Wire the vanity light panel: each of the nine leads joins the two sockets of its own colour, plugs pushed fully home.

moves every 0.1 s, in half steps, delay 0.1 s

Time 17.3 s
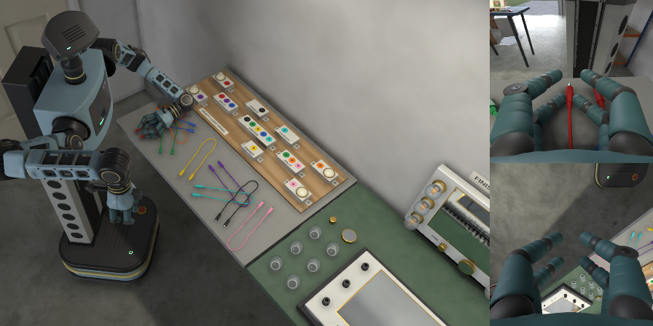C552 R437780416500600500508500600020t519482631i519518631m481518631r481482631e363739427 L419871573423526441439500579021t519519631i519481631m481486630r481509628e400831643

hold
hold
hold
L500490502500498500500
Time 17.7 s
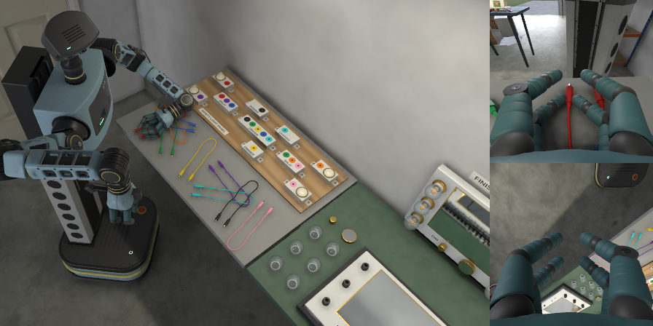C552 R437780416500600500508500600020t519482631i519518631m481518631r481482631e363739427 L419871573423526441439500579021t519519631i519481631m481486630r481508628e400831643

L500478504500496500500
L504456506502492498500
L508436508504488496500
L518414510504484494500
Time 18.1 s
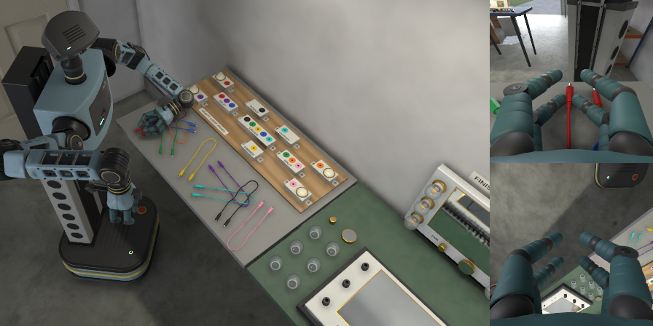C552 R437780416500600500508500600020t519482631i519518631m481518631r481482631e363739427 L420866573425527439437499578021t519519631i519481631m481486630r481508628e399829644

L528398512506482494500
L540388512506482494500
L548386511506480494500
L554388511504482496500
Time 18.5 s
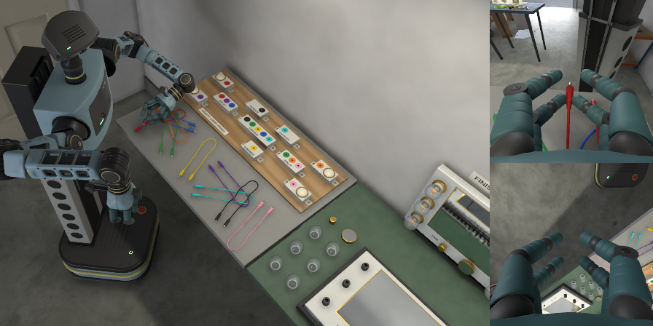C552 R437780416500600500508500600020t519482631i519518631m481518631r481482631e363739427 L425849575433533433429499571021t519519631i519481631m481486630r481508628e398820652

L556390511504482496500
L560390511504482496500
L560390511504480496500
L560390511504478496500
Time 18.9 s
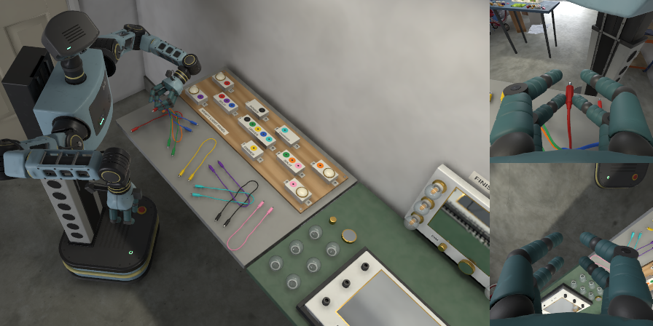C552 R437780416500600500508500600020t519482631i519518631m481518631r481482631e363739427 L437828577443538427421499561021t519519631i519481631m481486630r481508628e402811655

L560390509504476496500
L556388507504474496500
L552386505504470496500
L546384503504464496500
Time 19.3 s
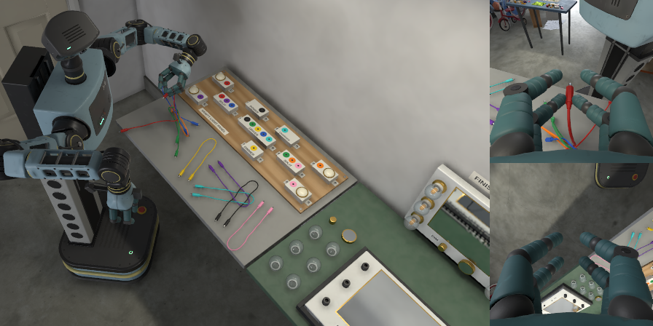C552 R437780416500600500508500600020t519482631i519518631m481518631r481482631e363739427 L447809578455542421413499549021t519519631i519481631m481486630r481508628e407806656

L538382502504460498500
L530384500504458498500e492438518
L524388498502456498500e486442516
L520394496502454498500e486458512
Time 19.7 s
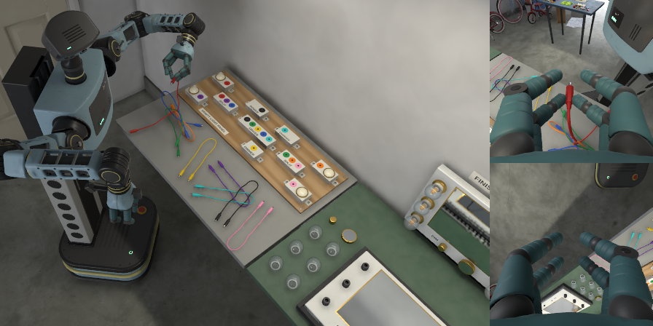C552 R437780416500600500508500600020t519482631i519518631m481518631r481482631e363739427 L453792578473545415405499530021t519519631i519481631m481486630r481508628e407799658

L516400494502454500500e490470508
L514402494502454500500e498476504
L512402494500456500500e508478500
L512402494500456500500e512472500
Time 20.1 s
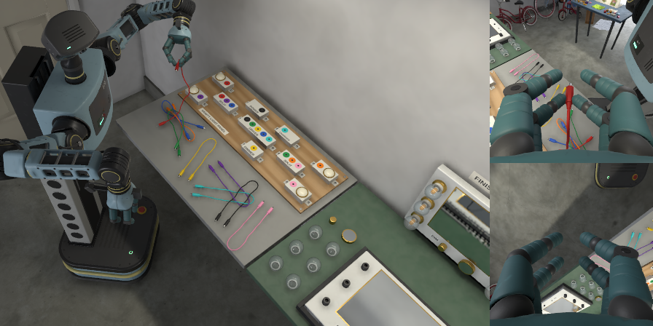C552 R437780416500600500508500600020t519482631i519518631m481518631r481482631e363739427 L457773577500547412400499500021t519519631i519481631m481486630r481508628e405791660

L512404494500456500500e516466500
L512402494502454500500
L512402494502454500500
L514402492502454500500
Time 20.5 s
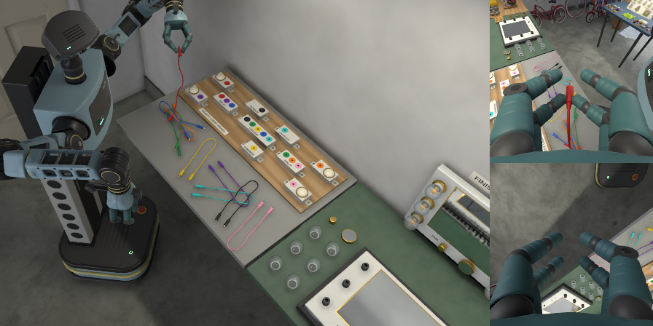C552 R437780416500600500508500600020t519482631i519518631m481518631r481482631e363739427 L460759576520548415403499477021t519519631i519481631m481486630r481508628e408787660

L512402492502456500500
L510404492502456500500
L508410492500460498500
L506422494500464498500
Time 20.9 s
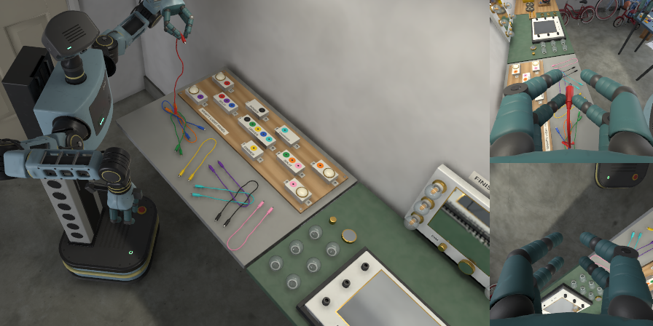C552 R437780416500600500508500600020t519482631i519518631m481518631r481482631e363739427 L463743575541550424412499452021t519519631i519481631m481486630r481508628e421781654

L504438496500472500500e526444474
L502456498500480500500
L502472498500486500500
L500484500
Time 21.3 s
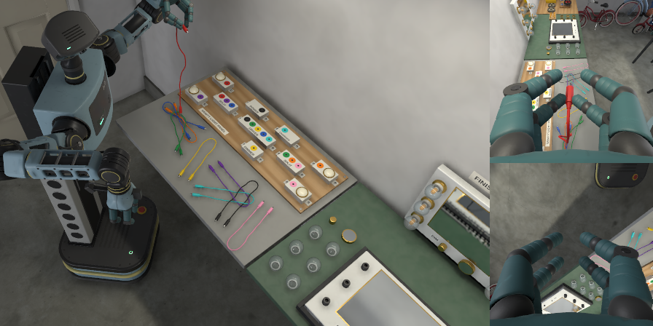C552 R437780416500600500508500600020t519482631i519518631m481518631r481482631e363739427 L465733574552551431421499439021t519519631i519481631m481486630r481508628e427772649

hold
hold
L496500502500500498500
hold
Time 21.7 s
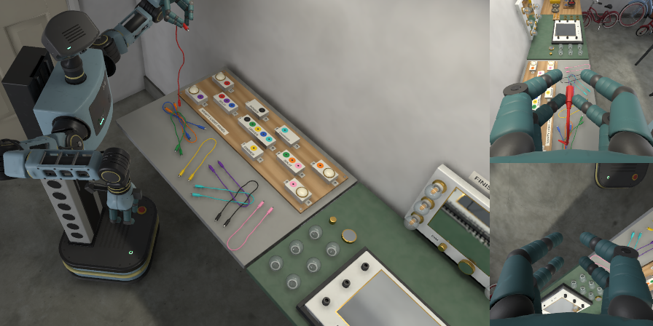C552 R437780416500600500508500600020t519482631i519518631m481518631r481482631e363739427 L465731574554550433422499437021t519519631i519481631m481486630r481508628e428770648

hold
hold
hold
hold
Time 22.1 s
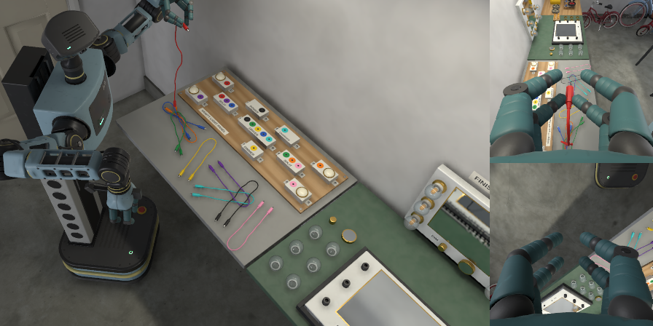C552 R437780416500600500508500600020t519482631i519518631m481518631r481482631e363739427 L465731574554550433422500437021t519519631i519481631m481486630r481508628e428770648

hold
hold
hold
hold
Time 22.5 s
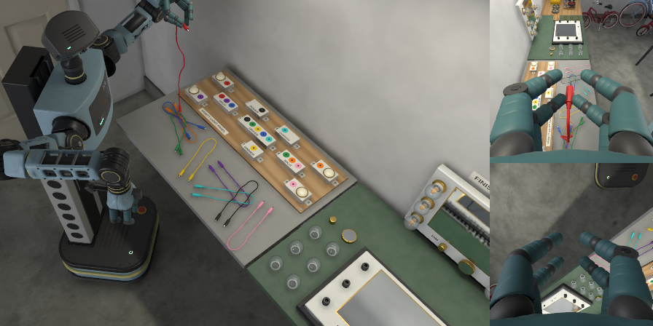C552 R437780416500600500508500600020t519482631i519518631m481518631r481482631e363739427 L465731574554550433422500437021t519519631i519481631m481486630r481508628e428770648

hold
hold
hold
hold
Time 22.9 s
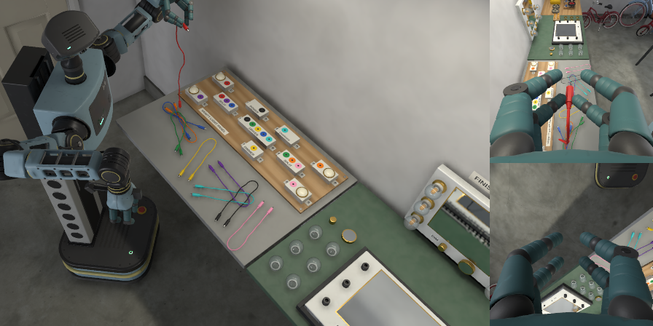C552 R437780416500600500508500600020t519482631i519518631m481518631r481482631e363739427 L465731574554550433422500437021t519519631i519481631m481486630r481508628e428770648

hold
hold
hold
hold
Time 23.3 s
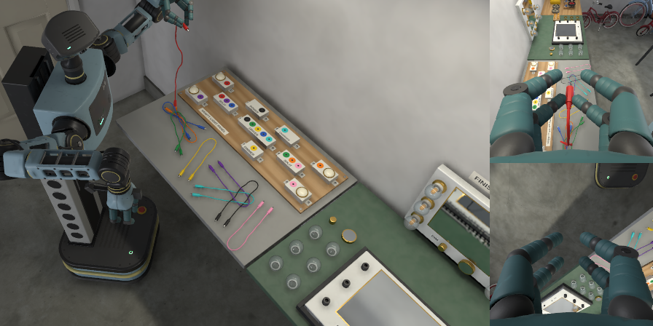C552 R437780416500600500508500600020t519482631i519518631m481518631r481482631e363739427 L465731574554550433422500437021t519519631i519481631m481486630r481508628e428770648

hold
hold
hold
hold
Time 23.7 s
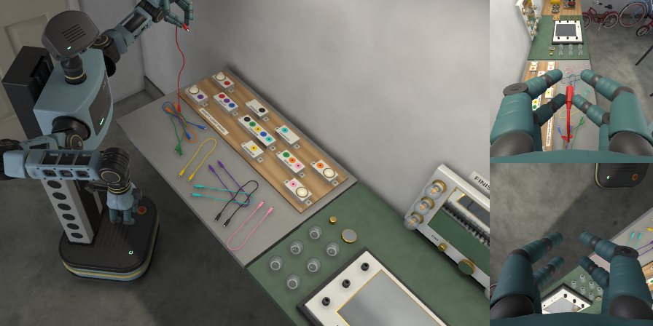C552 R437780416500600500508500600020t519482631i519518631m481518631r481482631e363739427 L465731574554550433422500437021t519519631i519481631m481486630r481508628e428770648

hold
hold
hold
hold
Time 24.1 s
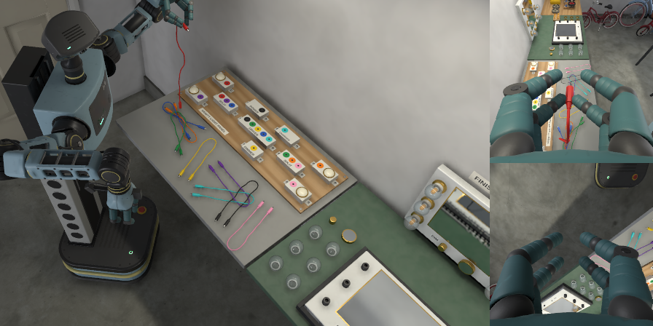C552 R437780416500600500508500600020t519482631i519518631m481518631r481482631e363739427 L465731574554550433422500437021t519519631i519481631m481486630r481508628e428770648

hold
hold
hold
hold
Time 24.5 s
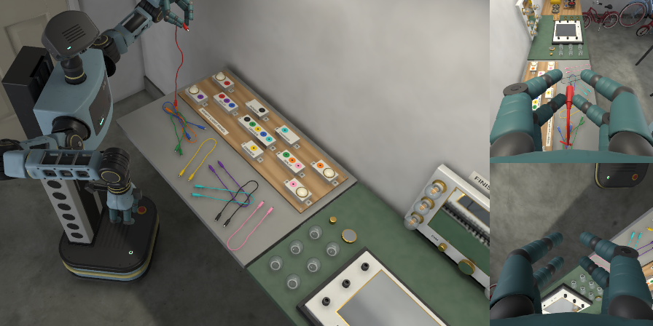C552 R437780416500600500508500600020t519482631i519518631m481518631r481482631e363739427 L465731574554550433422500437021t519519631i519481631m481486630r481508628e428770648

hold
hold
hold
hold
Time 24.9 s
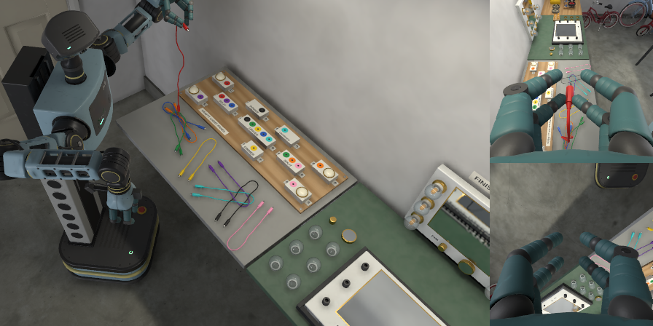C552 R437780416500600500508500600020t519482631i519518631m481518631r481482631e363739427 L465731574554550433422500437021t519519631i519481631m481486630r481508628e428770648

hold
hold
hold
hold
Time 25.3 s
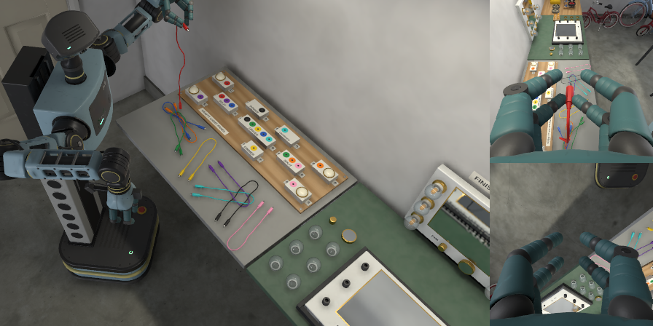C552 R437780416500600500508500600020t519482631i519518631m481518631r481482631e363739427 L465731574554550433422500437021t519519631i519481631m481486630r481508628e428770648

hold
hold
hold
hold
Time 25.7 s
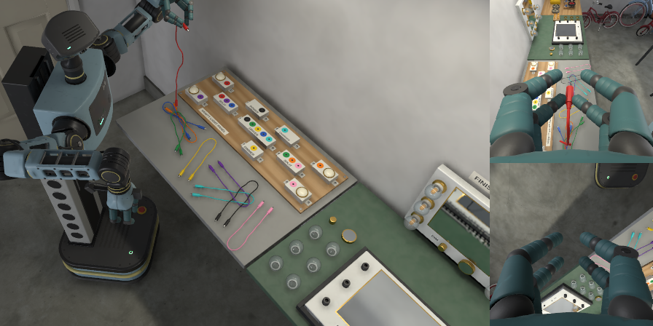C552 R437780416500600500508500600020t519482631i519518631m481518631r481482631e363739427 L465731574554550433422500437021t519519631i519481631m481486630r481508628e428770648

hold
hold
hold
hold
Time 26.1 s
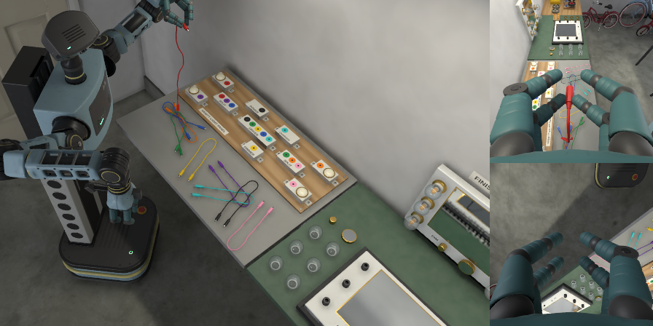C552 R437780416500600500508500600020t519482631i519518631m481518631r481482631e363739427 L465731574554550433422500437021t519519631i519481631m481486630r481508628e428770648

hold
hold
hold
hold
